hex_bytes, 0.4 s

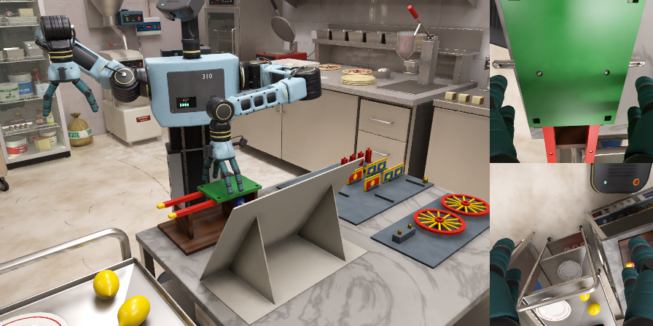R -509 281 1163, 0 100 0, 96 0 28, 112, tips 19 -66 131, 19 66 131, -19 66 131, -19 -66 131. L -79 509 1124, -1 100 -8, 58 -6 -81, 112, tips 18 72 129, 19 -72 128, -19 -72 129, -19 72 129. Base. Camera 645, -1 37 93, 100 2 0

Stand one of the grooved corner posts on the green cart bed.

8097FF7FE8008008000008008008008008008008008008008008008008018067E28237FE7F7000800800800800800800800800800800800800800800800
